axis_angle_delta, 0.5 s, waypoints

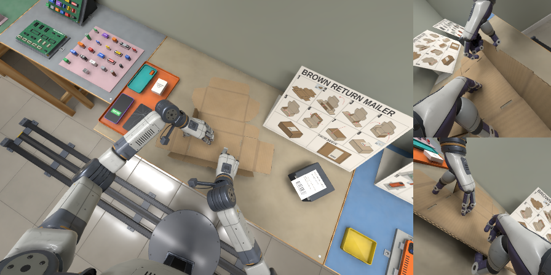R 472 -26 840, 20 2 -98, 98 9 20, 31, tips 16 15 107, 16 78 108, 6 44 74, -10 40 66, -22 39 59. L 542 113 815, 2 -2 -100, -9 100 -3, 96, tips 15 12 123, 21 -104 125, 3 -106 125, -13 -106 122, -28 -104 102. Base. Camera 306 -1 1645, 29 9 -95, 35 -94 2

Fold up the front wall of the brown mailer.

right position: 4.6 0.5 0.4; rotation: -0.08 1.00 0.01 12.2; gripper: 2.9; thumb: 0.0 0.1 0.0; index: 0.0 -0.1 0.0; middle: 0.0 -0.1 0.0; ring: 0.0 0.0 0.0; little: 0.0 0.0 0.0
left position: -0.1 0.1 -1.1; rotation: 0.88 0.44 -0.16 2.0; thumb: 0.0 -0.1 0.0; index: 0.0 -0.2 0.0; middle: 0.0 -0.3 0.1; ring: 0.0 0.0 0.0; little: 0.0 0.0 0.0
base: 0.0 0.0 0.0
